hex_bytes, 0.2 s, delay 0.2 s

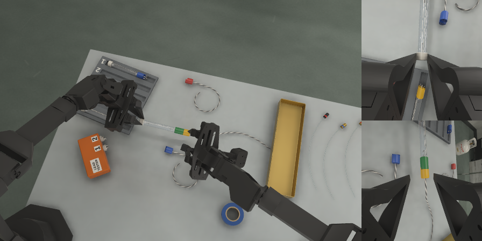R 25 874 283, -34 74 58, 22 -54 81, 40. L -126 898 352, 40 90 -13, -25 -3 -97, 17. Camera 1785, 0 93 36, 100 0 0

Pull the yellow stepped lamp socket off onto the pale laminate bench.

7DE7FF8AC7F281280288E800800800800800800E3F
